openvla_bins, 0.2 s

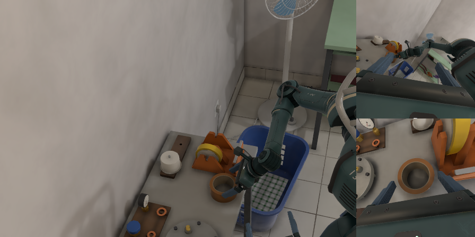R 187 233 1684, -57 45 68, 30 -66 69, 110. L 254 290 1283, -2 -64 77, 91 -33 -25, 110. Base. Camera 1408, -9 -72 -69

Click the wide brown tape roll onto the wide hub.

122 136 140 128 128 128 255 128 128 128 128 128 128 255 128 128 128
